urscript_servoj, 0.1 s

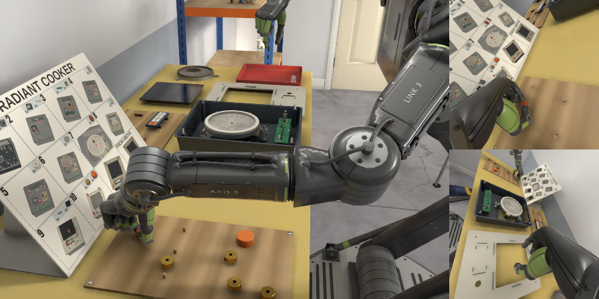R joints 80 88 -74 115 111 -64 -34, 384 -324 198, 0 -1 -100, 54 84 0, 23, tips 15 20 125, 15 74 126, 6 43 74, -10 40 66, -21 40 59. L joints 43 50 -34 58 87 -64 -55, 559 416 6, 1 0 -100, -74 67 -1, 2, tips 18 -34 106, 19 -58 107, 6 -43 71, -10 -40 63, -21 -40 57. Torso joints 352. Base. Camera 293 965 506, 16 -87 -47, -98 -18 0
servoj([1.3955, 1.5368, -1.2877, 2.0147, 1.9451, -1.1150, -0.5876]) # right
rq_move(193) # right
set_thumb([0.015, 0.020, 0.125]) # right
set_index([0.015, 0.074, 0.126]) # right
set_middle([0.006, 0.043, 0.074]) # right
set_ring([-0.010, 0.040, 0.066]) # right
set_little([-0.021, 0.040, 0.059]) # right
servoj([0.7561, 0.8665, -0.5912, 1.0176, 1.5202, -1.1176, -0.9567]) # left
rq_move(249) # left
set_thumb([0.018, -0.034, 0.106]) # left
set_index([0.019, -0.058, 0.107]) # left
set_middle([0.006, -0.043, 0.071]) # left
set_ring([-0.010, -0.040, 0.063]) # left
set_little([-0.021, -0.040, 0.057]) # left
set_torso([0.352])
set_base([0.000, 0.000, 0.0000])

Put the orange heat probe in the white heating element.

servoj([1.3957, 1.5380, -1.2875, 2.0159, 1.9453, -1.1148, -0.5876]) # right
rq_move(194) # right
set_thumb([0.015, 0.020, 0.124]) # right
set_middle([0.006, 0.043, 0.075]) # right
servoj([0.7614, 0.8765, -0.5892, 1.0367, 1.5185, -1.1288, -0.9395]) # left
rq_move(254) # left
set_thumb([0.018, -0.037, 0.104]) # left
set_index([0.019, -0.053, 0.106]) # left
set_middle([0.006, -0.043, 0.069]) # left
set_ring([-0.010, -0.040, 0.061]) # left
set_little([-0.021, -0.040, 0.056]) # left
